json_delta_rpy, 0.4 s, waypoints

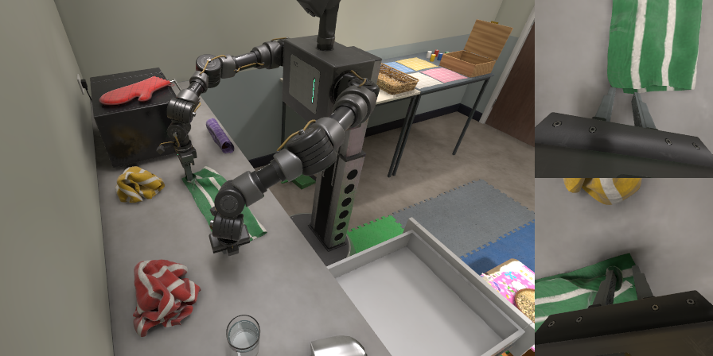R 623 -47 934, 0 6 -100, 0 -100 -6, 30. L 596 383 933, -10 -37 -92, -99 11 6, 30. Camera 766 1016 1739, -33 -70 -63, -90 43 0

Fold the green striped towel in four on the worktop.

{"right": {"position": {"x": 1.4, "y": -2.5, "z": 65.1}, "rotation": {"roll": -0.1, "pitch": -0.1, "yaw": 4.0}}, "left": {"position": {"x": -4.5, "y": -6.1, "z": 67.2}, "rotation": {"roll": 4.1, "pitch": 1.4, "yaw": 12.2}}}
